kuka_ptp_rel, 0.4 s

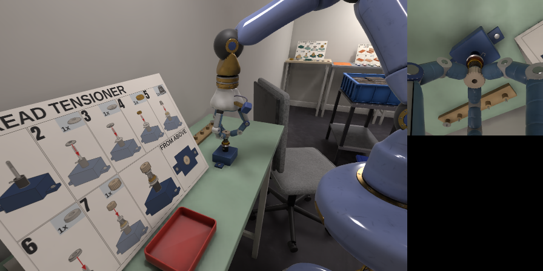R joints 68 37 67 110 -40 61 11, 461 -127 81, 0 -1 -100, 100 9 -1, 21, tips 0 -19 132, 16 9 132, -16 8 132. Torso joints 508. Base. Camera 438 436 357, 14 -89 -44, -99 -15 -1

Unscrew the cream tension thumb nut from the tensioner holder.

PTP_REL {A1 3.93, A2 7.95, A3 9.07, A4 0.11, A5 -8.55, A6 5.97, A7 -39.62}
GRIP(6.2)
